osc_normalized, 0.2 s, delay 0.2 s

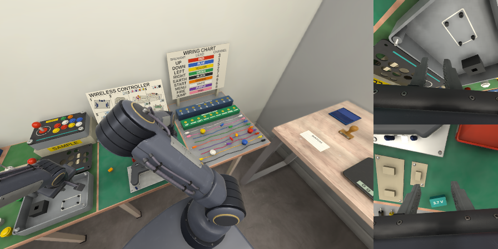R 424 -220 871, 0 0 -100, 100 3 0, 52. L 519 251 893, 36 24 -90, -56 83 0, 26. Base. Camera 36 -46 1527, 53 -40 -75, -60 -80 0

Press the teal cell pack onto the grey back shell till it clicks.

[0.002, -0.112, -0.061, 0.003, 0.003, 0.049, 0.06, 0.000, 0.000, 0.000, 0.000, 0.000, 0.000, 0.53, 0.000, 0.000, 0.000]
